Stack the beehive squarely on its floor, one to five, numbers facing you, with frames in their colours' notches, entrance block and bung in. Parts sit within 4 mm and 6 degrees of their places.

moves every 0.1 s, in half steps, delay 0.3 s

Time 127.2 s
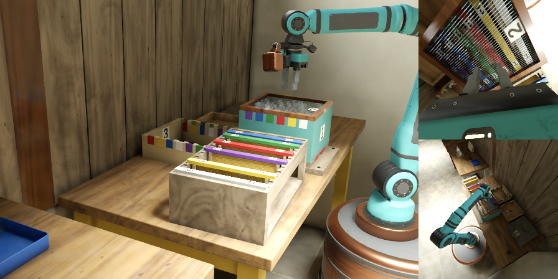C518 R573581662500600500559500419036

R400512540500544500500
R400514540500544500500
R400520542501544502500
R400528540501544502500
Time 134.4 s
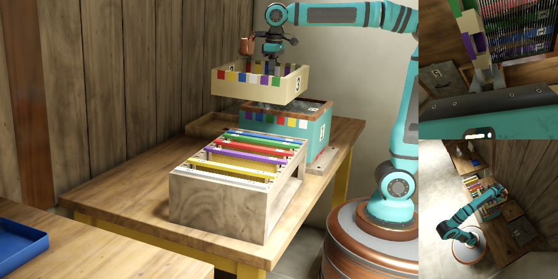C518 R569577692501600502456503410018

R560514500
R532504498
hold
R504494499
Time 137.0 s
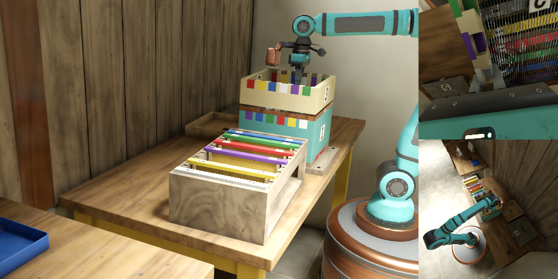C518 R589586693500600500455500411018

R502496499500500500500
hold
R502496499
hold
R502500499504500499518
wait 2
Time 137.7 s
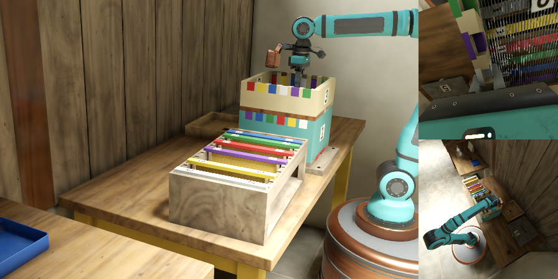C518 R589588693500600500456500410018

hold
hold
hold
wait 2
R503498501
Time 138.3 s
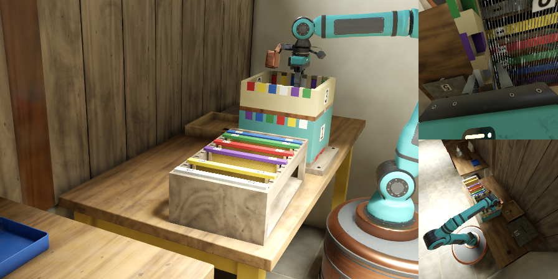C518 R589588693501600501456502410036

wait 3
R502480499500500500491
R502456499
R502424499
R502398499
R501378497
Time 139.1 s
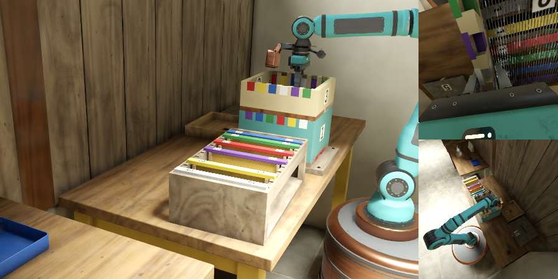C518 R589586693501600501456502410027

R499372492
R489384472
R477406447
R461442417
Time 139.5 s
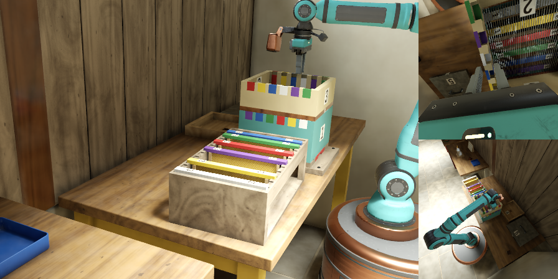C518 R589566692501600502456502410027

R450474395499498498500
R444498380
R442508375498498501500
R444512374
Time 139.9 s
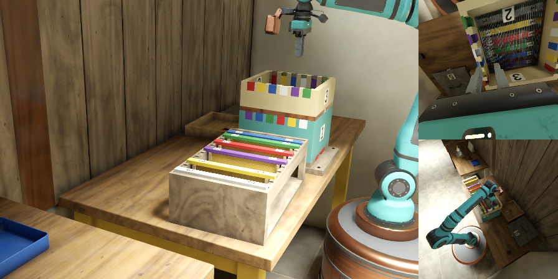C518 R584554680501600502456502410027

R444514374498498501500
R442514375498498501500
R439514373
R442516375496498501500
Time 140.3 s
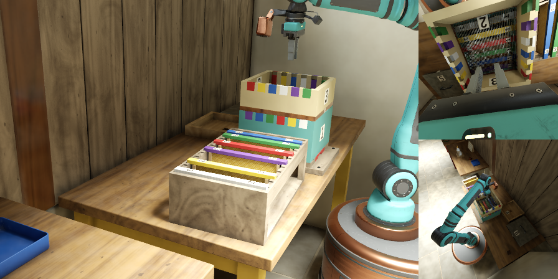C518 R575555661501600502457502410027

R442520375
R443530376
R444540380498498501500
R446554384
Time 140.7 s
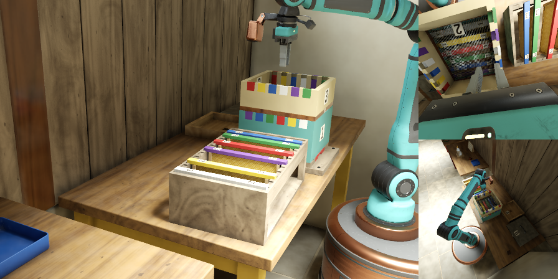C518 R565558640501600502458502409027

R448564389
R449570393
R452574394498498501500
R453576396
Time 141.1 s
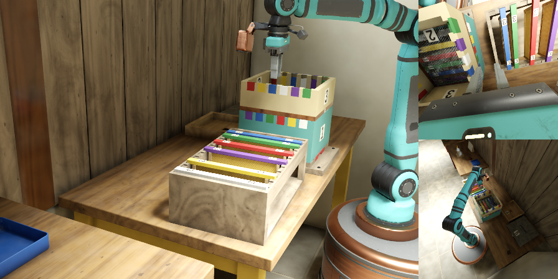C518 R555565619501600501459501409027

R453576396
R451576399
R455578402
R461582417498498501500
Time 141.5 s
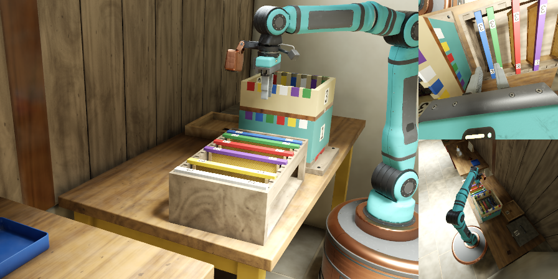C518 R546578600501600501460501408027

R470582435
R480570456
R489550472
R495528487
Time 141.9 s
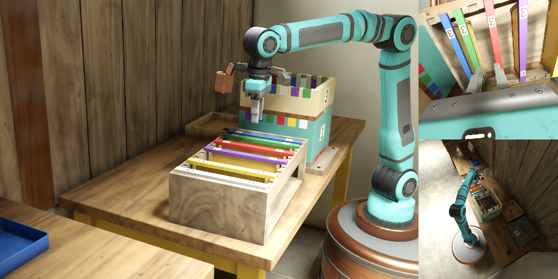C518 R538593583501600501460501408027

hold
hold
hold
hold
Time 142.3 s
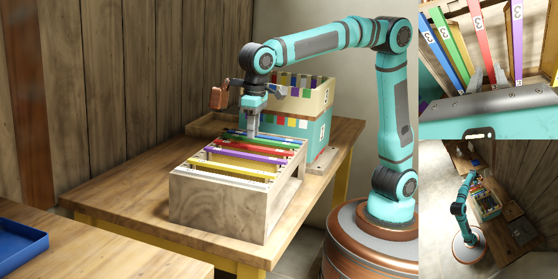C518 R536602578501600501461501408027

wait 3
R501496504
hold
hold
R503496501
hold
R503506501
R503524501
R504538499498502501500
R504542499
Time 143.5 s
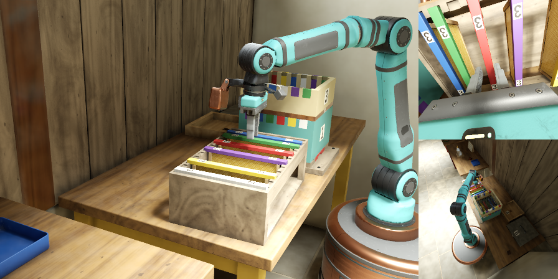C518 R536601579500600500461501408027

R503534501
hold
hold
hold
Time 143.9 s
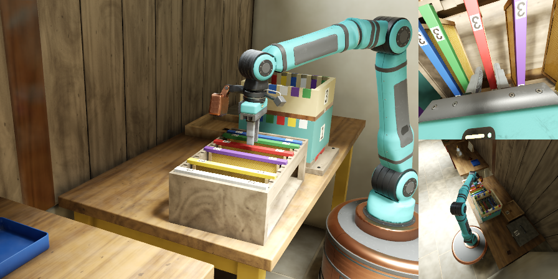C518 R536607578500600500460500408027

hold
R503498501500500500473
hold
hold
hold
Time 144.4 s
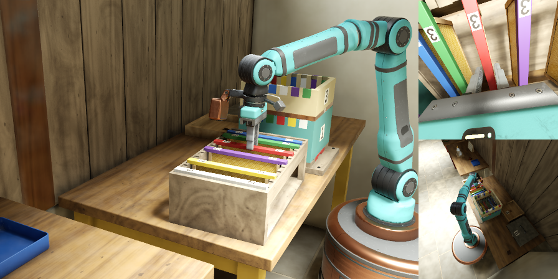C518 R536610578500600500460500408027

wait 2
R503478501
R503456501
R503422501
R503398503
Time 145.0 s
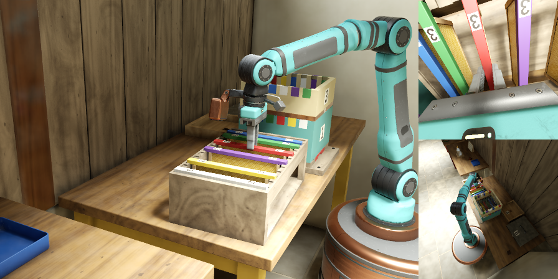C518 R536610578500600500460500408019

R502376506500498500500
R504366509500496500500
R505364524500490500500
R510370541500482500500
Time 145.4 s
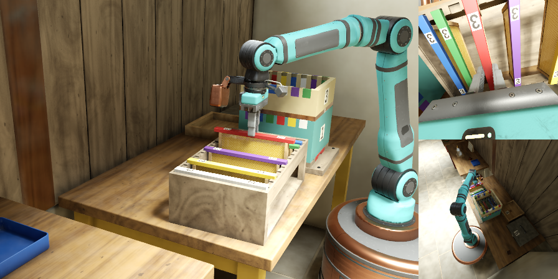C518 R536594578500600500460500408019

R513382566500472500500
R518394583500464500500
R521406597500458500500
R521412603501454502500
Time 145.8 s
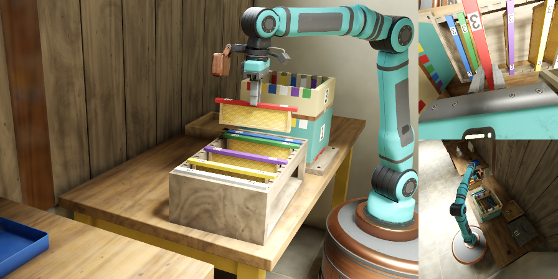C518 R537571584500600500469500405019

R522416605501454502500
R522418605500454500500
R523426607502454499500
R521438608502452499500
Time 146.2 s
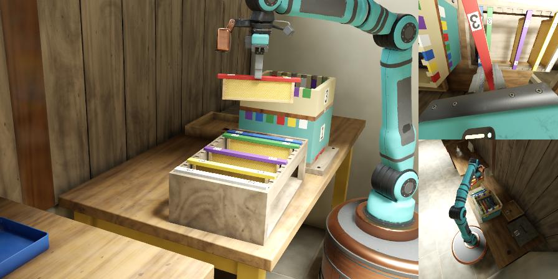C518 R540556602500600500495500400019

R520454606500452500500
R522470605500454500500
R522486605500454500500
R523498607501454502500
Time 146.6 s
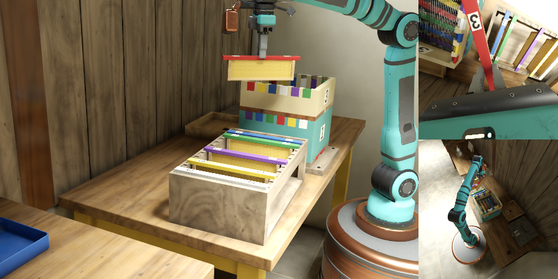C518 R543545620500600500524500403019

R522504605501454502500
R522506605500454500500
R522506605502454499500
R520506606502452499500
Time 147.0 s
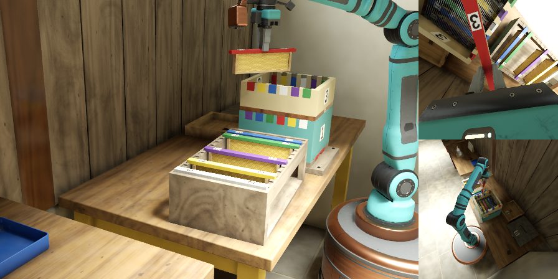C518 R546544636500600500547500412019

R520508606502452499500
R521508603500454500500
R521514597500458500500
R520520589501462502500
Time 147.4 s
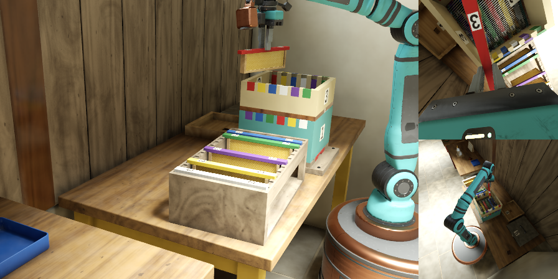C518 R550546657500600500573500431019

R515520570503470501500
R511516549502478499500
R508506525502488499500
R504502511
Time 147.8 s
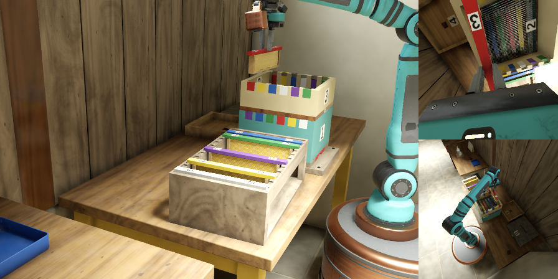C518 R552549671500600499586500449019

hold
hold
hold
hold
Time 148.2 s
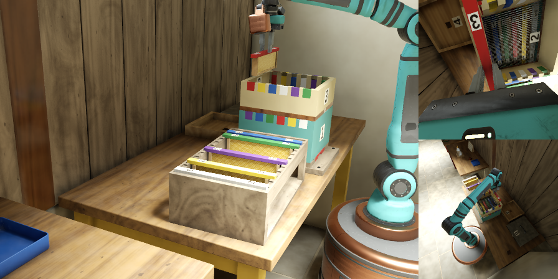C518 R553550676500600500589500455019

hold
R503498497
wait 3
R501510497
R503526497
R503548497
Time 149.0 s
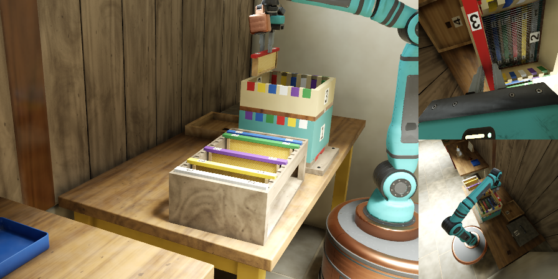C518 R553550676500600500589500455019

R501564497
R502572499
R502572499
R502556499
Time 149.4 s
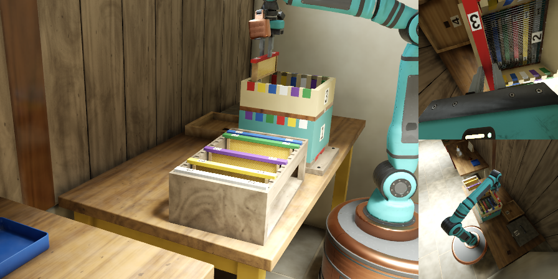C518 R553556675500600500589500455019

R502540499
R502520499
hold
hold
